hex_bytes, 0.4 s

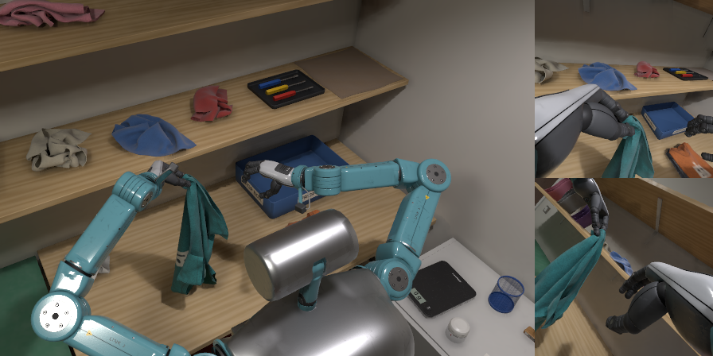R 1 880 992, -50 82 27, -72 -57 40, 47, tips 15 16 125, 21 78 125, 4 78 125. L -179 815 930, 64 66 40, 53 0 -85, 0, tips 14 -40 125, 21 -52 126, 3 -49 126. Base. Camera 1311, 3 65 76, 100 -4 0

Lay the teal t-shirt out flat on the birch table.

6B761489676A8B471E8128008008008008008008008008008008007C4800800800FFF800800800800800800800800800800800800
